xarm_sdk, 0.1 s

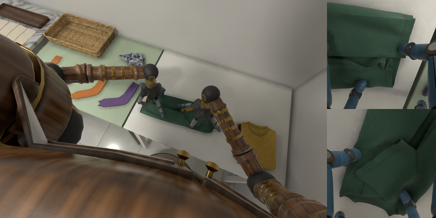R 483 -45 24, -3 0 -100, 97 -24 -3, 119, tips 0 -67 179, 138 0 164, 0 72 178, -144 0 160. L 493 269 23, -3 3 -100, -80 59 4, 102, tips 0 59 179, 139 0 164, 0 -63 179, -140 0 163. Base. Camera 90 24 917, 38 15 -91, 37 -93 0
right.set_servo_cartesian([483.0, -45.4, 23.9, -178.3, 0.3, 76.2])
right.set_gripper_position(517)
right.move_thumb(0.0, -66.9, 179.0)
right.move_index(138.3, 0.0, 164.2)
right.move_middle(0.1, 71.5, 178.4)
right.move_ring(-143.9, 0.0, 159.6)
left.set_servo_cartesian([493.3, 269.0, 23.3, 177.4, 0.4, -126.5])
left.set_gripper_position(442)
left.move_thumb(0.0, 58.5, 178.8)
left.move_index(138.9, 0.0, 163.7)
left.move_middle(-0.2, -62.7, 178.7)
left.move_ring(-139.6, 0.0, 163.2)
base.move(0.0, 0.0, 0.0)

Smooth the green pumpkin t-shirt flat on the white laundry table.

right.set_servo_cartesian([482.0, -45.2, 22.4, -177.6, 0.3, 76.2])
right.set_gripper_position(509)
right.move_thumb(0.0, -67.2, 179.0)
right.move_index(143.3, 0.0, 160.2)
right.move_middle(0.2, 69.9, 179.3)
right.move_ring(-144.2, 0.0, 159.3)
left.set_servo_cartesian([493.2, 269.6, 22.1, 177.1, 0.4, -126.5])
left.set_gripper_position(436)
left.move_thumb(0.0, 58.3, 178.8)
left.move_index(144.5, 0.0, 159.2)
left.move_middle(-0.1, -61.4, 178.9)
left.move_ring(-144.1, 0.0, 159.2)
